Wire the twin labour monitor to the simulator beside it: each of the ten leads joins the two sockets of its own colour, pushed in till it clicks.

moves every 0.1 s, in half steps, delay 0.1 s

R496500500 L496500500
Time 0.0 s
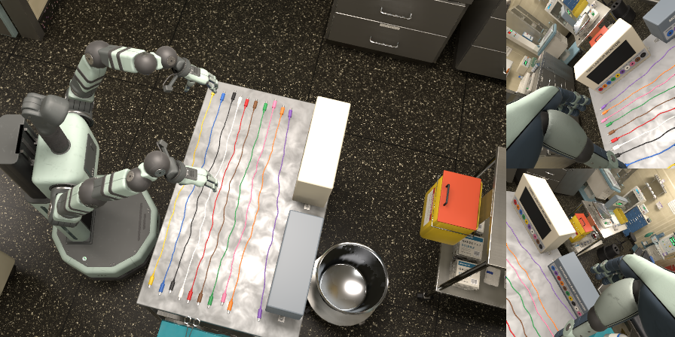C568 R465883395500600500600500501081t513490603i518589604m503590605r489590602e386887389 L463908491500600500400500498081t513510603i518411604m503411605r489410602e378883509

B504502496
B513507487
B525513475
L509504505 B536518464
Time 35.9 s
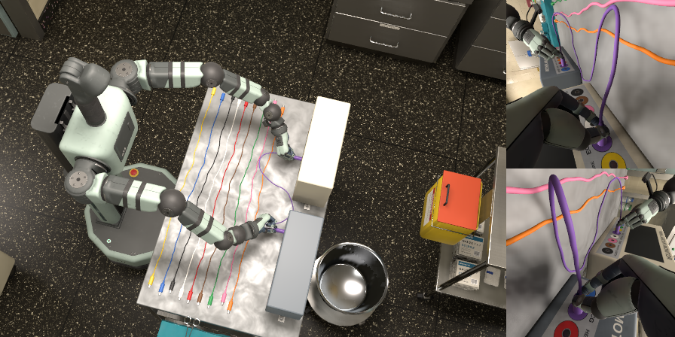C568 R528994392572567481526499596000t515531605i515546606m505537556r491535549e443919391 L548994467569570481526500596000t517469605i515452606m505463556r492465549e471922514

R496502499t501500500i500501500 L498498501t501500500i500499500
R484486500t501499500 L486484504499496498500t501501500i500499500
R467468500500506500500i500501500 L473468509499492498500t501501500i500498500
R451456494500520500500t500498500 L461458517500480500500t500501500
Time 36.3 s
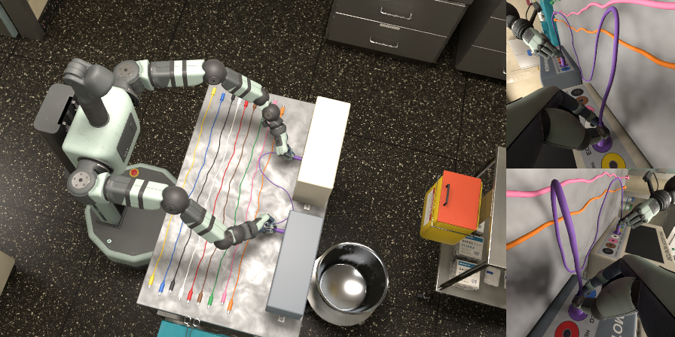C568 R527994392572566480527500596000t515530605i514548606m505537556r491535549e443914393 L547994467570569482525500597000t516470605i514452606m505463556r492465549e471916515

R441454487500532500500t499496500i499504500m500500502r500499502 L454458522500468500500t498504500i499496500m500500503r500501502e481416515
R435460467500544500500t498494500i499507500m500500504r500499504e479420524 L455462533500458500500t498506500i499495500m500500504r500501504
R435470451502550501500t498496500m500500504r500499504e474426505 L461470539501452502500t497505500m500500505r500501505
R442482437503552503500m500500504r500500504e477444500 L469478546501448502500i499497500m500501503
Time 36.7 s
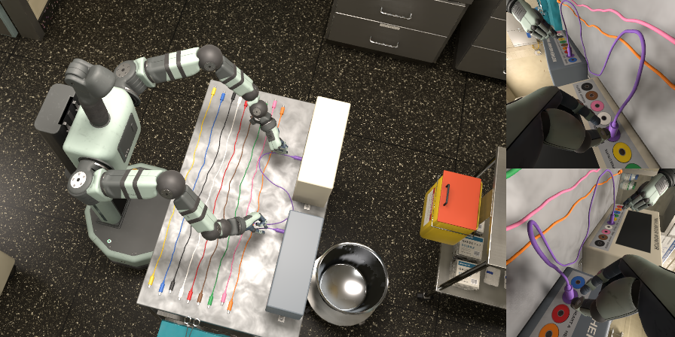C568 R516985388567566465547499588004t515527605i514550606m505537558r491534551e440897401 L540986473572569497503501600004t515473605i514449606m505463558r492466551e467898519

R449490426503554503500m500500502 L476484550501448502500m500500502
R456496421502554501500m500500502r500500502 L484492558500446500500r500500501
R461500421502554501500 L491498560500446500500
R464506419502554501500t499500500 L496504561501448502500
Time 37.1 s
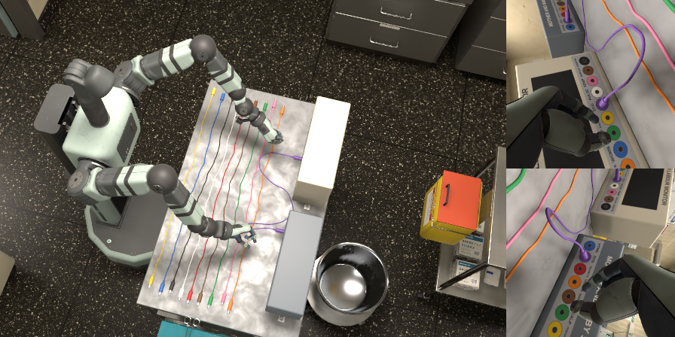C568 R505983373548568444577499564008t513525605i513554606m505536561r491534555e436887401 L535982485567570524465501594008t513476605i513446606m505464562r492466555e462888520

R469510415502554501500 L502508562501448502500
R473514414501554502500 L508512560501446502500
R477518413501554502500 L512518559502446501500e516530483
R479522412502554499500 L513522559502446499500
